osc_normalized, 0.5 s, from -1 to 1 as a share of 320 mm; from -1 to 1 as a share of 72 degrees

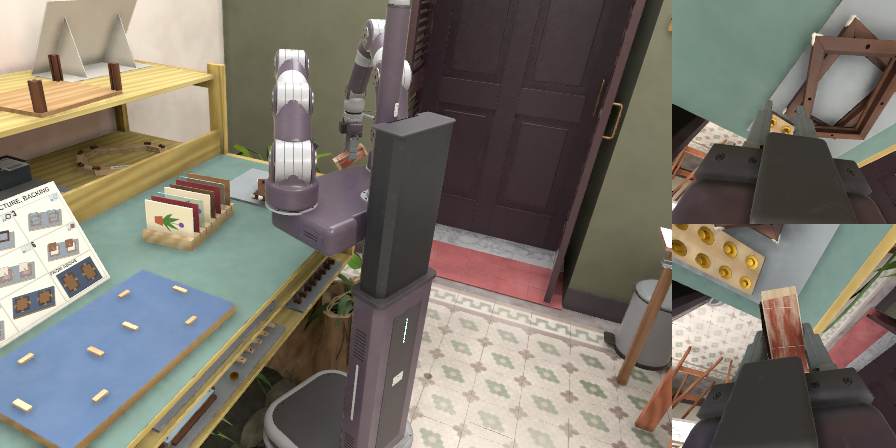R 374 -372 168, 1 0 -100, 86 -50 1, 51. L 407 -99 109, -2 2 -100, 73 -68 -2, 33. Base. Camera -788 947 786, 60 -65 -46, -71 -70 6

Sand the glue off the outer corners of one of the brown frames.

[-0.001, -0.002, -0.001, 0.000, 0.000, 0.000, 0.13, 0.043, -0.161, -0.067, 0.003, 0.000, 0.089, 0.29, 0.000, 0.000, 0.000]
